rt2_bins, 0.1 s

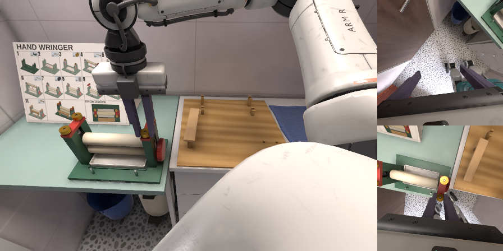R 414 -215 1041, 0 0 -100, -72 -69 0, 22. L 335 286 1176, 0 0 -100, 0 -100 0, 128. Base. Head -48 42. Camera 126 -62 1335, 50 -55 -67, -74 -67 0

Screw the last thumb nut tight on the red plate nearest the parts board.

0 128 128 128 128 128 120 186 128 128 128 128 128 128 0 128 128 128 128 128
